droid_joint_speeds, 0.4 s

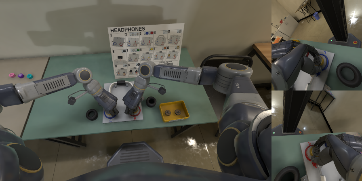R joints 28 66 -103 86 104 -69 -84, 341 -20 843, 0 -1 -100, -72 70 -1, 35, tips 16 22 124, 24 72 125, 6 73 125, -10 43 56, -22 42 51. L joints 46 72 -112 92 110 -65 -92, 341 113 842, 1 0 -100, 64 77 1, 35, tips 15 -21 124, 24 -72 125, 6 -72 125, -10 -43 56, -22 -42 51. Torso joints 611. Base. Head -5 60. Camera 99 -5 1456, 50 -4 -87, -9 -100 0

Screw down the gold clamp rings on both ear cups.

[0.69, -0.17, -0.33, 0.76, -1.24, 0.91, 2.19, 0.79, 0.000, 0.000, 0.000, 0.000, 0.000, 0.000, 0.000, 0.000, 0.000, 0.000, 0.000, 0.000, 0.000, 0.000, 0.000, -0.76, 0.10, 0.03, -0.39, -0.04, -0.82, -1.24, 0.78, 0.000, 0.000, 0.000, 0.000, 0.000, 0.000, 0.000, 0.000, 0.000, 0.000, 0.000, 0.000, 0.000, 0.000, 0.000, -0.002, 0.000, 0.000, 0.000, 0.00, 0.00]
